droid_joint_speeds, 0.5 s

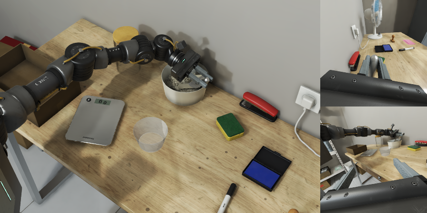R joints 44 38 -39 113 -47 24 -122, 460 -50 1006, -7 99 -7, 100 8 4, 110. L joints 83 53 -99 39 1 59 -111, 748 498 1014, 67 -71 -22, -74 -62 -27, 22. Torso joints 670. Camera 470 -540 2080, 7 66 -75, 99 -12 -1

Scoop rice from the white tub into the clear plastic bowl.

[0.00, 0.00, 0.00, 0.00, 0.00, 0.00, 0.00, 0.00, 0.43, -0.09, -0.61, 0.17, -0.31, -0.24, -0.16, 1.00, 0.000]
